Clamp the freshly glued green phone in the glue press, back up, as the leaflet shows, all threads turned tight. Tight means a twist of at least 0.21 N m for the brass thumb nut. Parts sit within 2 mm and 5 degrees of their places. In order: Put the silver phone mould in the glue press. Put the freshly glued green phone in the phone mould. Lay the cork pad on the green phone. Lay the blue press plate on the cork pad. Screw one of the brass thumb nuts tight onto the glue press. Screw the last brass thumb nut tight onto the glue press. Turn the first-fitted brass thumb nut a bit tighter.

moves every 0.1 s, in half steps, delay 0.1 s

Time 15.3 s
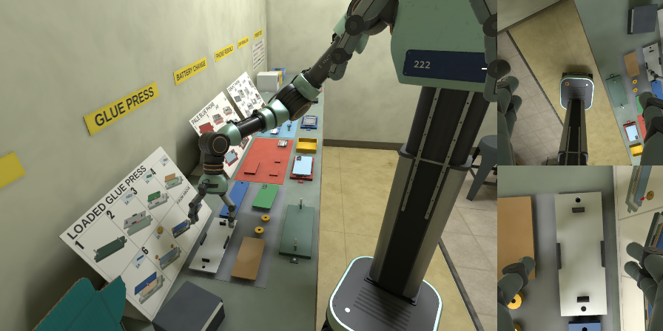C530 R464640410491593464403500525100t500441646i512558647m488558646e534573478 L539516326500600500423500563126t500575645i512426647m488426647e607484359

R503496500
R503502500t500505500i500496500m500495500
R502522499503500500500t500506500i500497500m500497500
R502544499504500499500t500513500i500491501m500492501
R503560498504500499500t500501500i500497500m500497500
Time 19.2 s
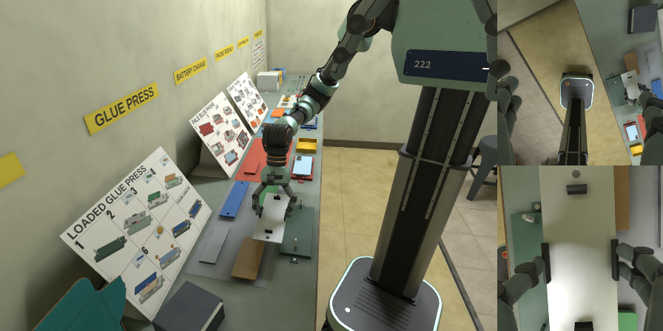C530 R511639417492595469403499525076t500454646i512546647m488546647e559578503 L539516326500600500422500563126t500575645i512426647m488426647e607484359

hold
R524498505
R548498512
R573500516
R583502519
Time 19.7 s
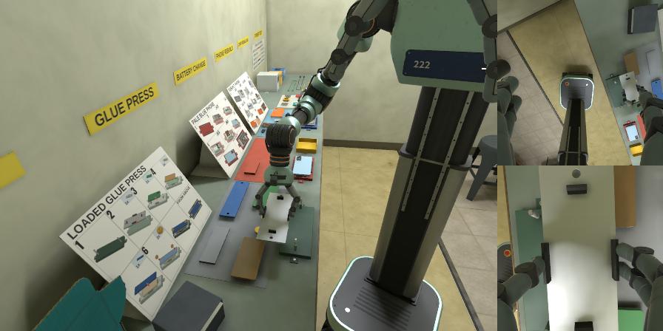C530 R519640419492595470403500525076t500454646i512546647m488546647e565579506 L539517326500600500423500563126t500575645i512426647m488426647e607484359

R576506516
R558508512498498501500
R535514507
R517516503
R506510501
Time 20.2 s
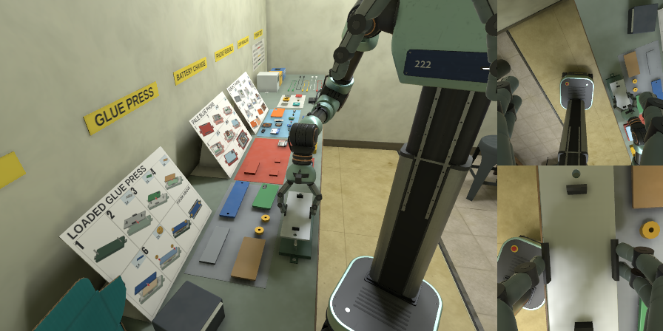C530 R532643422491595469403499524076t500454646i512546647m488546647e578580508 L539517326500600500422500563126t500575645i512426647m488426647e607484359

hold
hold
R504496502
hold
R503502500
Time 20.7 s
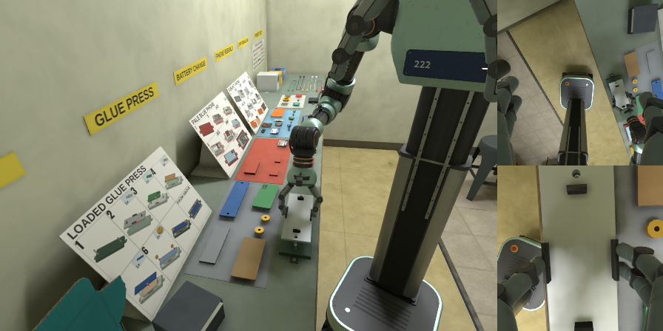C530 R532644422492595469403499524076t500454646i512546647m488546647e578580508 L539517326500600500423500563126t500575645i512426647m488426647e607484359

R503506500500502500500
R503508500
R503506500
R503506500
R503506500
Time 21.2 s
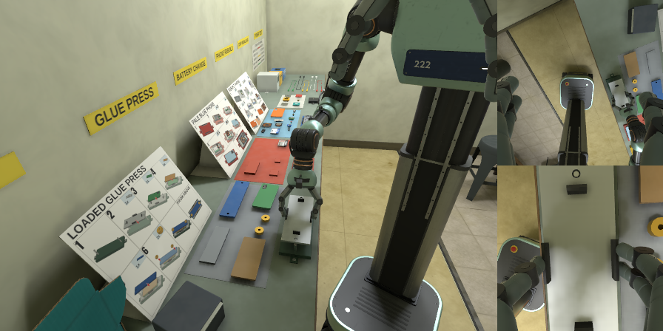C530 R532646422492595469403499525076t500454646i512546647m488546647e579580507 L539517326500600500423500563126t500575645i512426647m488426647e607484359

R503508500
R503508500
R503508500
R503506500
R503506500
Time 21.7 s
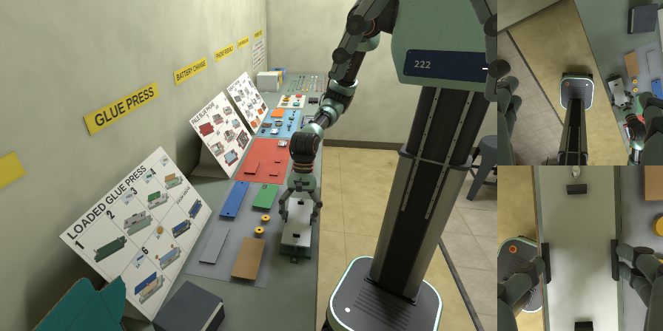C530 R532650422492595469403499525076t500454646i512546647m488546647e580581506 L539517326500600500423500563126t500575645i512426647m488426647e607484359

R503506500
R503508500
R503508500
R503506500
R503506500
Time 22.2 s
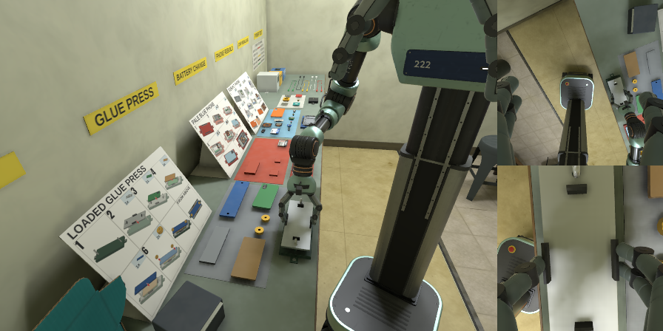C530 R532652422492595469403499525076t500454646i512546647m488546647e581582504 L539517326500600500422500563126t500575645i512426647m488426647e607484359

R503508500
R503508500
R503506500
R503506500
R503506500
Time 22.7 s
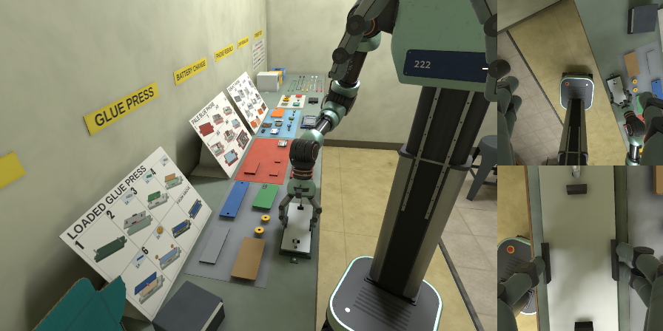C530 R532655422492595469403499525076t500454646i512546647m488546647e582582503 L539517326500600500423500563126t500575645i512426647m488426647e607484359

R503506500
hold
hold
hold
R503496500
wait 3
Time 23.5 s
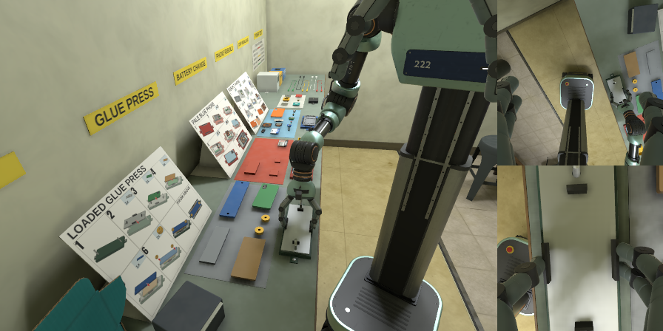C530 R532656422491595469403499525076t500454645i512547647m488547647e582582503 L539517326500600500423500563126t500575645i512426647m488426647e607484359

R503500500t500520498i500484499m500484499
Rt500503500i500497500m500497500
R503502500t500499500i500501500m500501500
Rt500498500i500502500m500502500
Rt500497500i500503500m500503500
Rt500494500i500505500m500505500
Rt500494500i500505500m500505500
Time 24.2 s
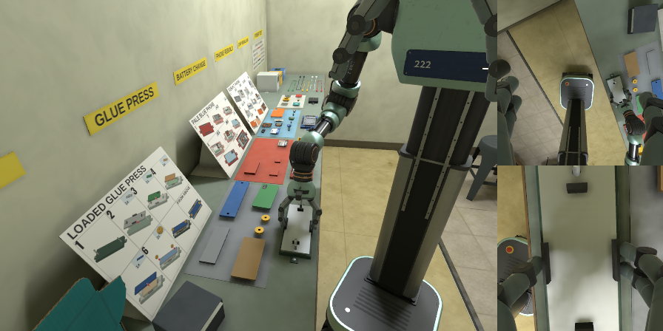C530 R532657422492595469403499525085t500449645i512551647m488551647e582582503 L539517326500600500422500563126t500575645i512426647m488426647e607484359

Rt500496500i500502500
Rt500499500m500500499
Rm500499500
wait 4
R503488500
R503466500
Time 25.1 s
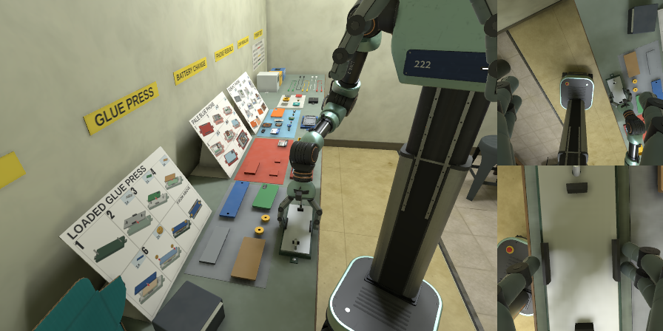C530 R532656422492595469403499525090t500446646i512553647m488553647e582582503 L539517326500600500423500563126t500575645i512426647m488426647e607484359

R498442507501500502500t500501500m500499500
R488424521505502504500t500507500i500495500m500495500
R476430538508504507500t500501500i500499500m500499500
R457460559513506511500t500508500i500494500m500494500
R444490576517508513500t500499500i500499500m500499500
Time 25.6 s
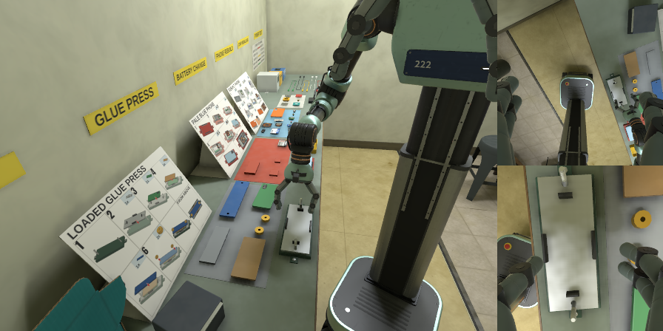C530 R525641432485596476404492528080t500452646i512549647m488549647e571575514 L539517326500600500423500563126t500575645i512426647m488426647e607484359

R439506582518508514500t500498500i500501500m500501500
R441512583518508514500i500502500m500502500
R443512581518508514500
R449508572515508514500
R461506556511506512500
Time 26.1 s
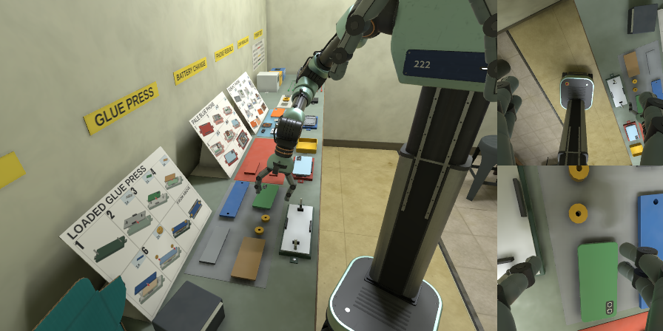C530 R511644451474596491408478532085t500448646i512550647m488550647e557561524 L539517326500600500423500563126t500575645i512426647m488426647e607484359

R473504537509504508500
R490500517
hold
hold
R500506500500500493500t500503500i500498500m500498500
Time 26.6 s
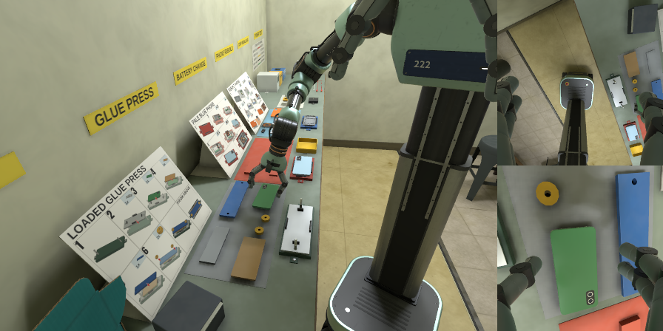C530 R507645456471596495409474532085t500448646i512550647m488550647e555558525 L539517326500600500423500563126t500575645i512426647m488426647e607484359

R496514501498500484500t500505500
R490524500497500475500t500509500i500494500m500494500
R490530500493498470500t500501500i500499500m500498500
R492532499493498473500t500505500i500495500m500495500
R493534500496498478500t500497500i500501500m500501500
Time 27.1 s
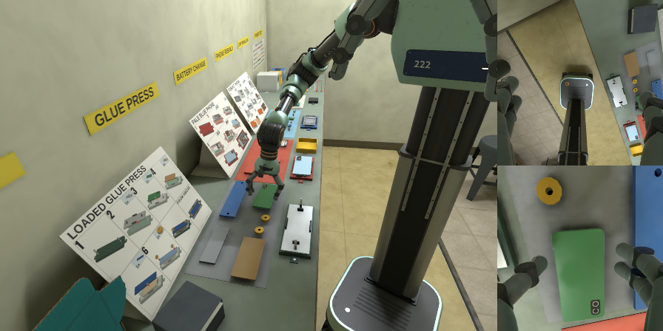C530 R505652455491599491406494532075t500455646i512546647m488546647e550560521 L539517326500600500422500563126t500575645i512426647m488426647e607484359

R499534498498500487500t500497500
R503530500499500496500
R504518502
R503504500
hold
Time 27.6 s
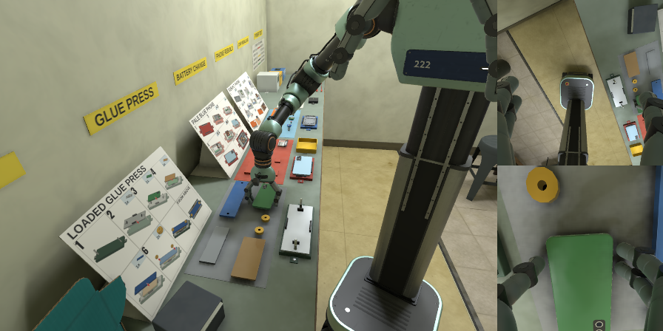C530 R504659455497599490405500532078t500452646i512547647m488547647e552566517 L539516326500600500423500563126t500575645i512426647m488426647e607484359

Rt500504500i500496500m500496500
Rt500512500i500488500m500488500
Rm500488500
Rt500501500i500498500m500498500
Rt500512498i500491499m500491499
Rt500525495i500482497m500481497
Rt500531493i500477496m500476496
Ri500477496
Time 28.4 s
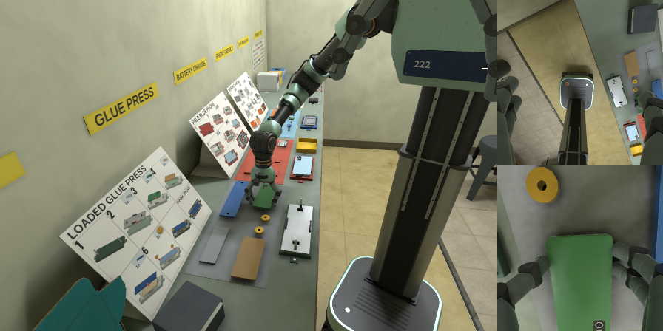C530 R504659455497599490405500532065t500459645i512541647m488541647e552566517 L539517326500600500422500563126t500575645i512426647m488426647e607484359

Rt500532492i500474495m500473495
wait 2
R503472500
R503446498
R507426490
R517424475
R532438449503498500500
R546462427504496499500
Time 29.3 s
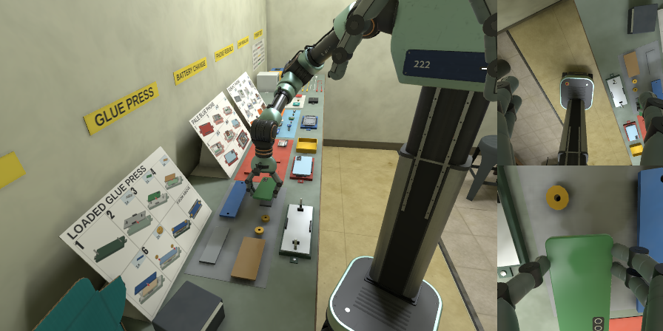C530 R506644452496599491405500532065t500459645i512541646m488541647e545557521 L539516326500600500423500563126t500575645i512426647m488426647e607484359

R552482412504494499500
R555492405504494499500
R556498407504496499500
R556500404504496499500
R554500408506496498500
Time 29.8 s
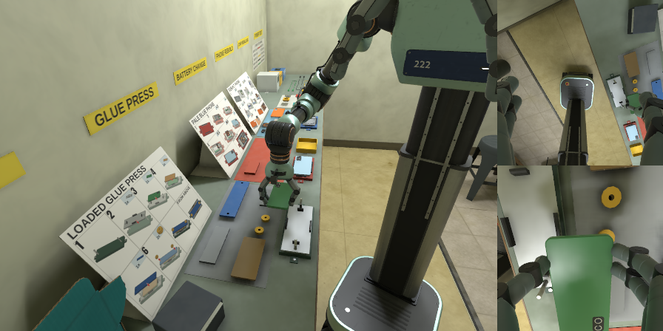C530 R520641428498600494404499528065t500459645i512540646m488541647e566584496 L539517326500600500423500563126t500575645i512426647m488426647e607484359

R552504412504496499500
R540520436503496500500
R526536461
R513544483502498499500
R505540496
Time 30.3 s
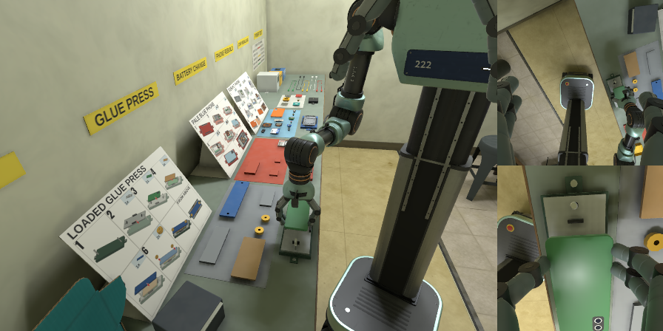C530 R529647410498600497403499524065t500459645i512540646m488540647e580590475 L539517325500600500422500563126t500575645i512426647m488426647e607484359

R501522502
hold
hold
hold
R503500500
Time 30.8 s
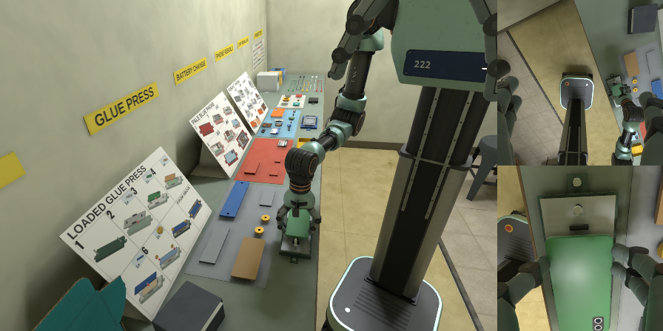C530 R529652411499600497403500524065t500459645i512540646m488541647e580590475 L539517326500600500423500563126t500575645i512426647m488426647e607484359

R501504502500502500500
R501506502
R501506502
R503506500
R503506500
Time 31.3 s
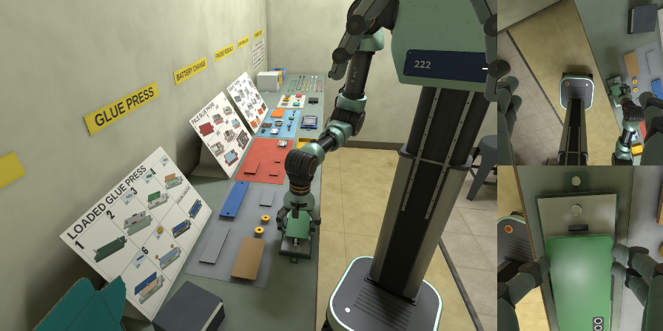C530 R529654411499600497403500525065t500459645i512540646m488541647e580590475 L539517326500600500423500563126t500575645i512426647m488426647e607484359

R503508500
R503508500
R503506500
hold
R503496500
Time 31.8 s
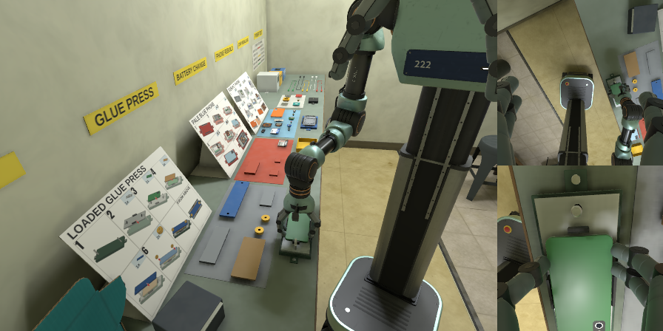C530 R529656411498600497403499525065t500459645i512540647m488540646e580590474 L539516326500600500423500563126t500575645i512426647m488426647e607484359

hold
hold
hold
hold
hold
Rt500525495i500480497m500480497
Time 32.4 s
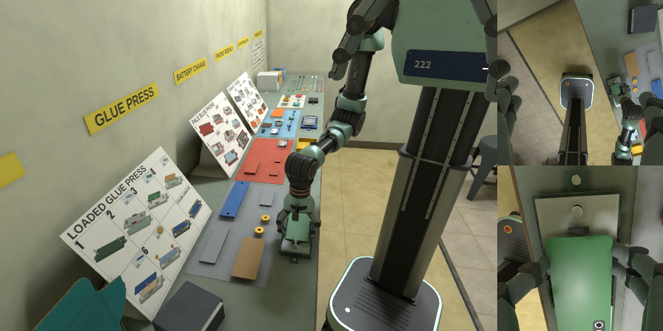C530 R529656411499600497403500525067t500458645i512541646m488541647e580590474 L539517326500600500422500563126t500575645i512426647m488426647e607484359

Rt500509499i500493499m500493499
Rt500499500i500501500m500501500
R503498500t500498500i500502500m500502500
Rt500497500i500503500m500503500
Rt500497500i500504500m500504500
Rt500495500i500505500m500505500
Ri500503500m500503500
Rt500498500
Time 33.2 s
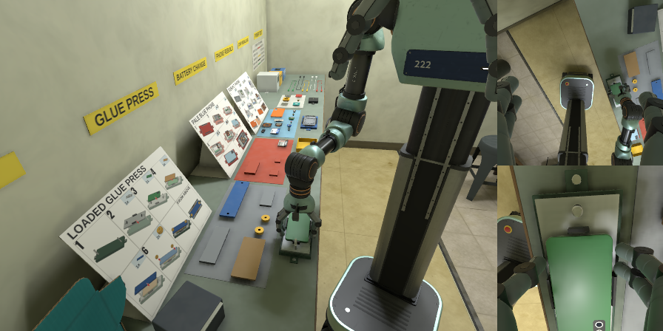C530 R529656411499600497403500525079t500452646i512547647m488547647e580590474 L539517326500600500423500563126t500575645i512426647m488426647e607484359

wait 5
R501494502t500498500i500502500m500502500
R501472502
R499446498t500497500i500503500m500503500
R481430484496500505500
R458430469492500509500
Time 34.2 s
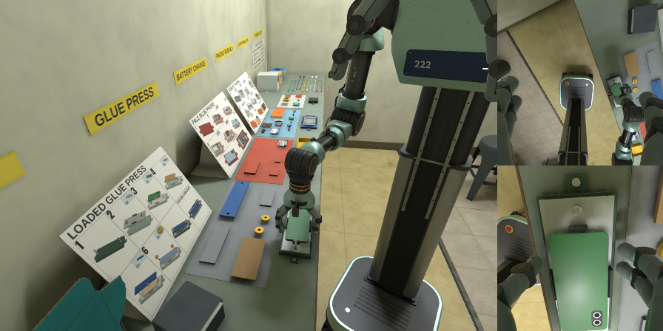C530 R527646409497600496403498525084t500449646i512549647m488550647e578590474 L539517326500600500423500563126t500575645i512426647m488426647e607484359

R437460455489500513500
R420492445487500517500
R412510438484500519500
R413512439484500519500
R416512443484500519500
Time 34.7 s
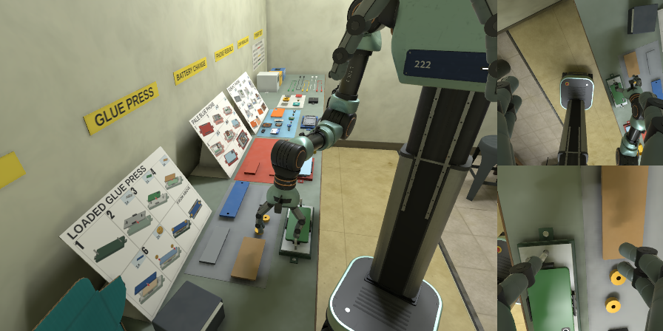C530 R509643396485598485404489525085t500448646i512550647m488550647e567589466 L539517325500600500422500563126t500575645i512426647m488426647e607484359

R420512445484500519500
R434510454487500517500
R456506468491500512500
R477502482
R494498495498500504500
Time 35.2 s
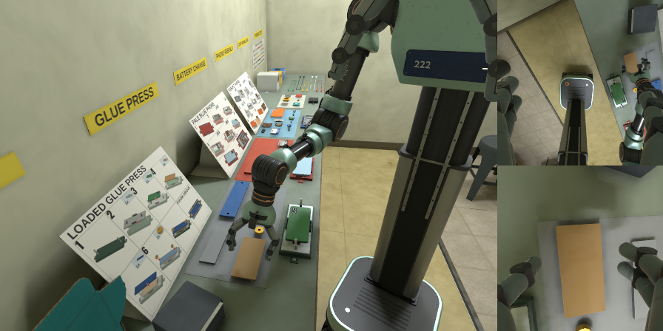C530 R491646384473593476406480527085t500448646i512550647m488550647e559586458 L539517325500600500422500563126t500575645i512426647m488426647e607484359

hold
hold
hold
hold
hold
R503500500
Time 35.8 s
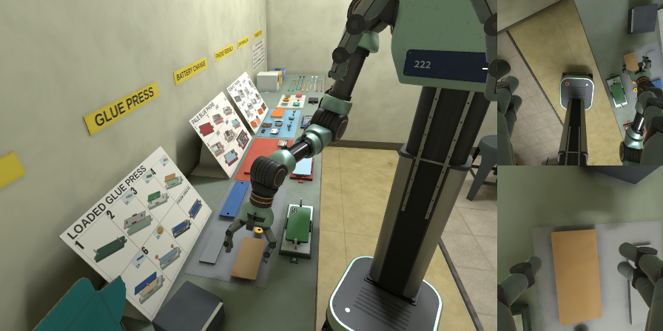C530 R490646384472593475406479527085t500448646i512550647m488550647e560586458 L539516326500600500423500563126t500575645i512426647m488426647e607484359

hold
hold
hold
R500506497502500493500t500504500i500498500m500498500
R496514495504498485500t500508500i500495500m500495500
R492524493503498478500t500503500i500499500m500499500
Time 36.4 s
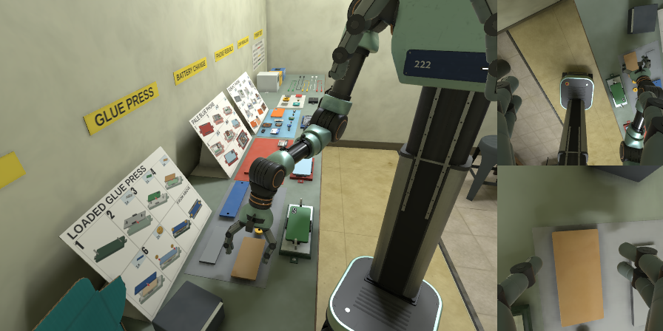C530 R490648383477594476405484526079t500452646i512548647m488548647e557585456 L539516326500600500423500563126t500575645i512426647m488426647e607484359

R491530494505498474500t500506500i500496500m500496500
R491532494505498476500t500498500i500501500m500501500
R495532496504498482500
R502532499i500501500m500501500
R503528500500500497500
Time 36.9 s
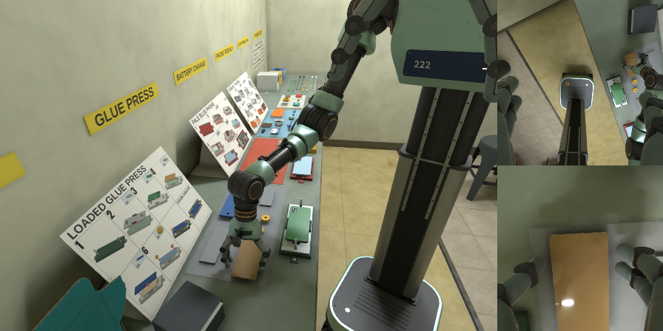C530 R488658382495598480403500525078t500452646i512547647m488547647e547579448 L539517325500600500422500563126t500575645i512426647m488426647e607484359

R504516499t500499500
hold
hold
Rt500504500i500496500m500496500
Rt500512500i500488500m500488500
Ri500488500m500488500
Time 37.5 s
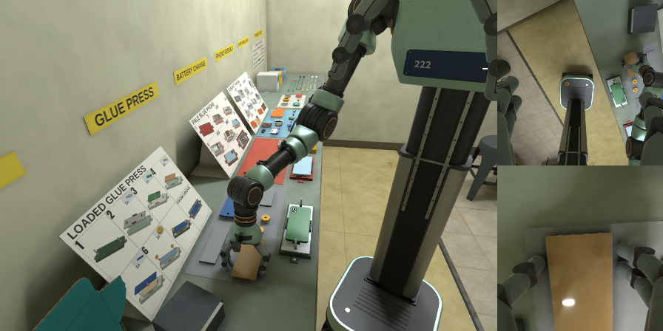C530 R488660382495598480403500525075t500454646i512545647m488547646e547579447 L539516326500600500423500563126t500575645i512426647m488426647e607484359

Rt500499500i500499500m500489500
R504498502t500503500i500497500m500499500
Rt500509499i500494500m500498500
Rt500513498i500492499m500496499
Rm500494499
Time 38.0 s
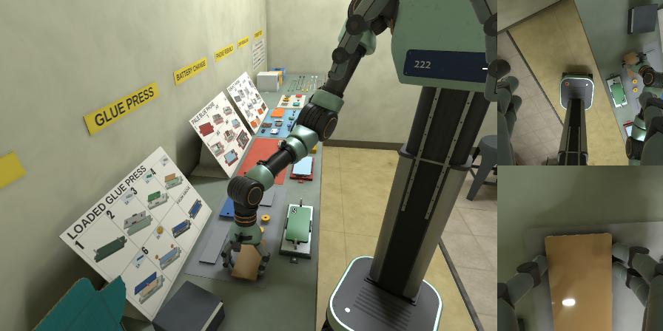C530 R489659382495598480403500525067t500458646i512542647m488542646e547579447 L539516326500600500422500563126t500575645i512426647m488426647e607484359

Rt500512499i500489499m500491500
Rm500491500
hold
R503494500
R503474500
R503448500
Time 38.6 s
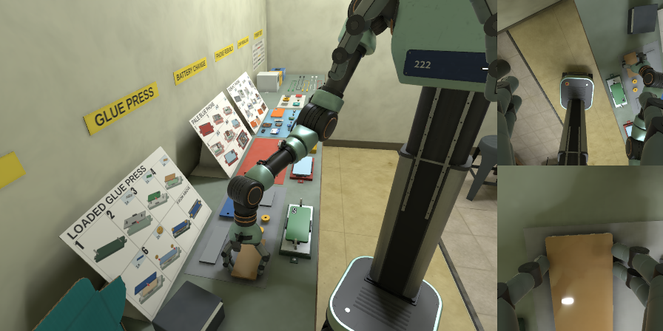C530 R488658382495598480403500525067t500458646i512541647m488542647e547579448 L539517325500600500423500563126t500575645i512426647m488426647e607484359

R513430508
R525426517
R549438533
R569460546
R583482556
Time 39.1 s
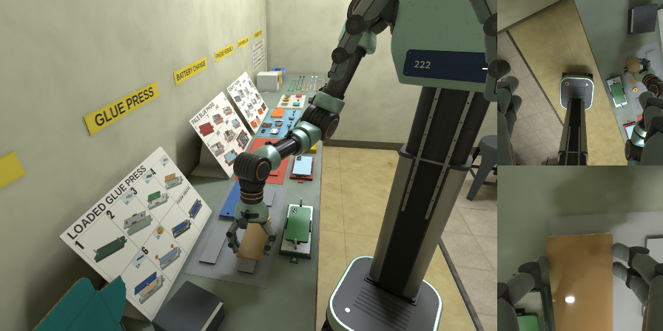C530 R499642390494598479403500525067t500458646i512541647m488542647e554585460 L539516326500600500423500563126t500575645i512426647m488426647e607484359

R589494561
R589500561
R588502559
R588502559
R583506556503500500500
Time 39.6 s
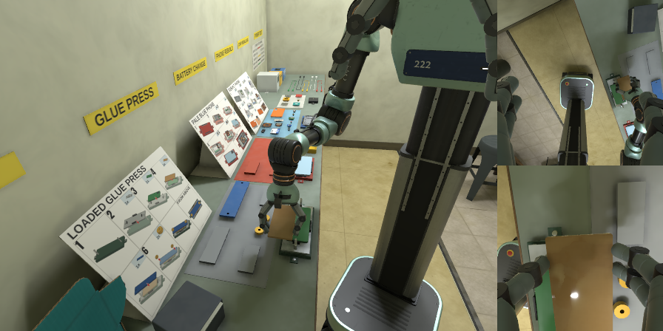C530 R522642405494598480403500525067t500458646i512541647m488542647e572589479 L539517326500600500423500563126t500575645i512426647m488426647e607484359

R564522543
R542538526500500500500
R521544512
R507540502
R502524499
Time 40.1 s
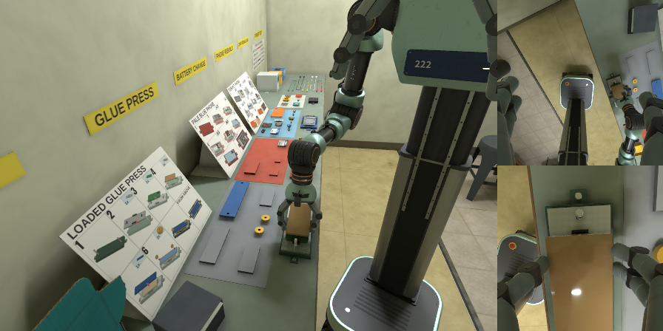C530 R530651410494598480403499525067t500458646i512541647m488542647e582589485 L539517326500600500423500563126t500575645i512426647m488426647e607484359

hold
hold
hold
R502498503
hold
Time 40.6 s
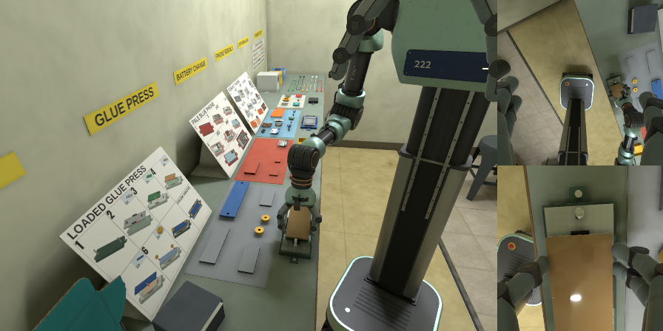C530 R529652410494598480403499525066t500458646i512541647m488542647e582589485 L539516326500600500422500563126t500575645i512426647m488426647e607484359

R501502502
R501504502
R501506502
R501506502498500501500
R503506500
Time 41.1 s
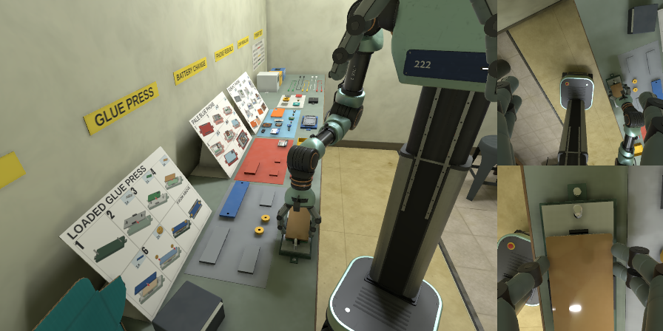C530 R529654410494598480403499525066t500458646i512541647m488542647e581589485 L539517326500600500423500563126t500575645i512426647m488426647e607484359

R504506502
R503504500
R503498500
hold
hold
